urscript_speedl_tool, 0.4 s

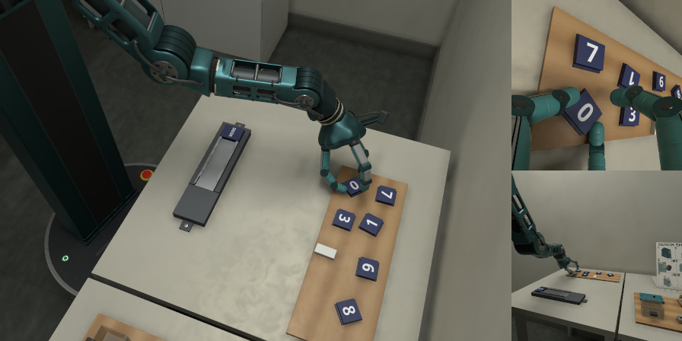R 216 824 561, 34 70 -63, -61 -35 -72, 41, tips 0 -30 152, 22 13 151, -27 15 152. Camera 1606, 0 81 59, 100 0 0

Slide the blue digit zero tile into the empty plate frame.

speedl(in_tool([0.032, 0.020, -0.035, 0.02, 0.02, 0.03]), a=5)
rq_move(214)
set_thumb([0.000, 0.005, 0.000])
set_index([-0.004, -0.003, -0.001])
set_middle([0.000, 0.000, 0.000])
